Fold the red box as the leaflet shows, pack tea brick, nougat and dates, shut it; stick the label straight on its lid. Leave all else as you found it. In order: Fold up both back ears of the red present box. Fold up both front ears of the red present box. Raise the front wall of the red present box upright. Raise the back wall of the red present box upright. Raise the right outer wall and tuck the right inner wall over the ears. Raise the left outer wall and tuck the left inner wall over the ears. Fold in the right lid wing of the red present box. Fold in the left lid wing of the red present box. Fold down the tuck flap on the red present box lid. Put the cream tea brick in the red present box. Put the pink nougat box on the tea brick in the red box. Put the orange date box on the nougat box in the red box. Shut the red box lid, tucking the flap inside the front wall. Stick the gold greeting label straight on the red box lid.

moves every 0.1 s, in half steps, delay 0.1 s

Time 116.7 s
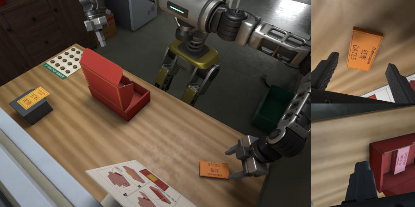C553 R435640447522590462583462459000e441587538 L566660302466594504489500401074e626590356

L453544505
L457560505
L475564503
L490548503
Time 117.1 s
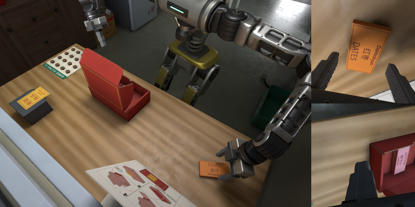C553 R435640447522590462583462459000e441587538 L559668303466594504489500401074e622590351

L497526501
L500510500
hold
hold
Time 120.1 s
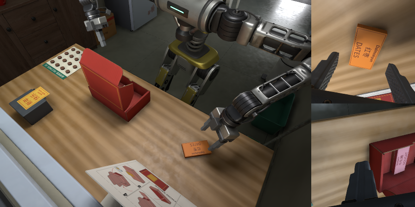C553 R435640447522590462583462459000e441587538 L552660326466594495516500401074e631589361

hold
hold
L472520496
L450542491
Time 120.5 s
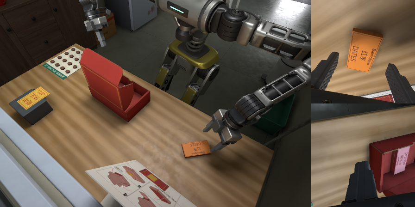C553 R435640447522590462583462459000e441587538 L552660325466594495515500401074e632589362

L455558493500498500500
L475562497
L489548500
L496528499500500500481
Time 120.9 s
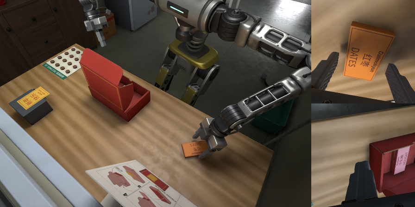C553 R435640447522590462583462459000e441587538 L544673324466594495516500401074e623590353

L500512500
L502504501
hold
hold
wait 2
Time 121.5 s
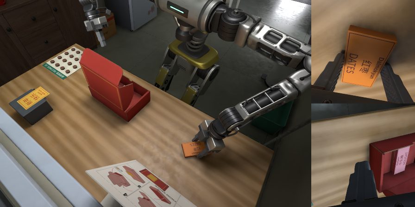C553 R435640447522590462583462459000e441587538 L544675324466594495515500401057e622590351

L500488500
L499468502
L494428504
L489398513500498500500
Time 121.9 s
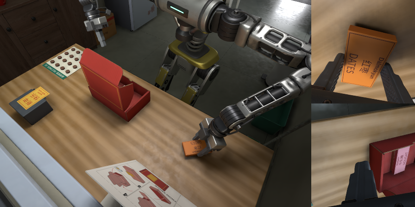C553 R435640447522590462583462459000e441587538 L544670324467594495516500401057e623590352

L476398534500488500500
L461418558500476500500
L444452577500470500500
L434482593503468499500
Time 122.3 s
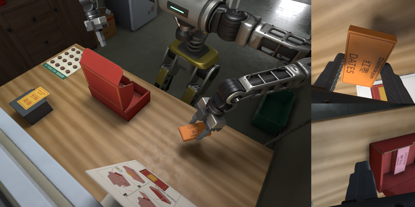C553 R435640447522590462583462459000e441587538 L537650333467594490527499404057e626589355

L430498599509470493500
Re500502500 L430500599516470487500e382494422
L430498599513468483500
L430496597503464482500
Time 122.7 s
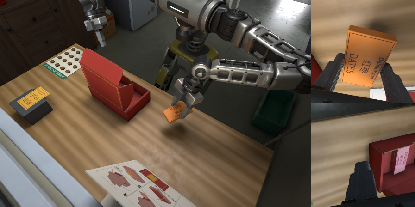C553 R435640447522590462583462459000e441587538 L522649355477597490549503413057e608589341

L426500598495464492500
L419500593485464505500e302498490
L412500584485466516500e319502514
L404500577490472520500e340508532
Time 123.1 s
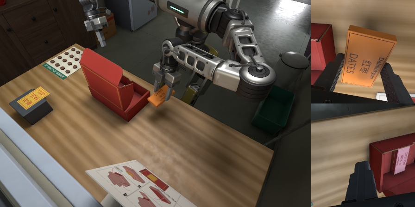C553 R435640447522590462583462459000e441587538 L506649375484596479570496429057e567587333

L401500573496482516500
L400500571500490506500
L400500571
L406500567
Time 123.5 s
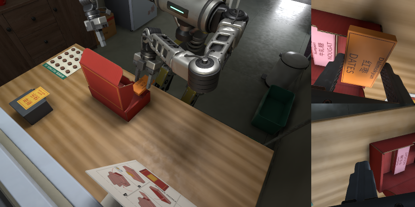C553 R435640447522590462583462459000e441587538 L484649391479594473579500438057e535590342

L443500542
L482500514
hold
hold
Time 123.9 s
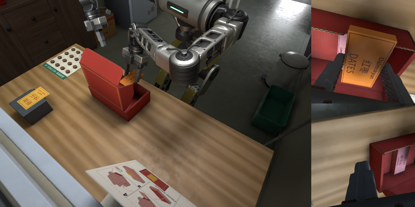C553 R435640447522590462583462459000e441587538 L474649398479594473579500438057e523591352

hold
hold
L501500498
hold
hold
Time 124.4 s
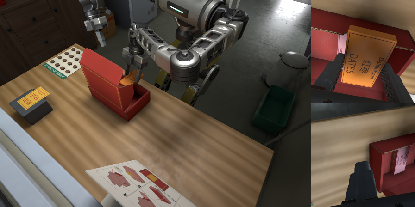C553 R435640447522590462583462459000e441587538 L474650398479594473578500438057e523591351

L468502483e497494503
L436508465e490494509
L431524463
L441540471500500500500
